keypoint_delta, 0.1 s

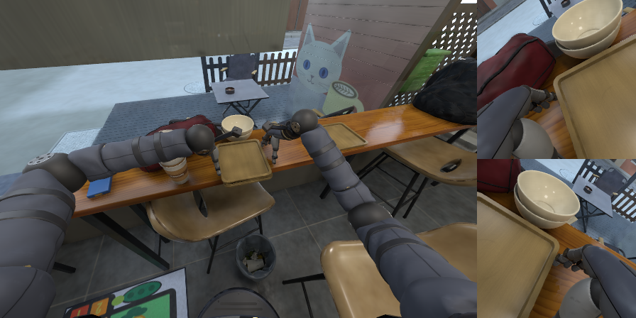R 126 442 486, -13 99 -6, -22 3 98, 96, tips 15 -12 123, 27 95 126, 4 106 125, -13 107 121, -28 103 103. L -91 444 428, 13 99 1, 32 -3 -95, 96, tips 16 11 123, 28 -108 123, 4 -107 125, -13 -106 122, -28 -104 102. Base. Head 0 45. Camera 1495, 0 71 71, 100 0 0

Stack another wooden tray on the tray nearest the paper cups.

R501478500502501501498500500t500499500i504497501m500500500r500500500l500501500 L498475499498501500501500501t499501500i503498499m500500500r500500500l501501500 B500500500
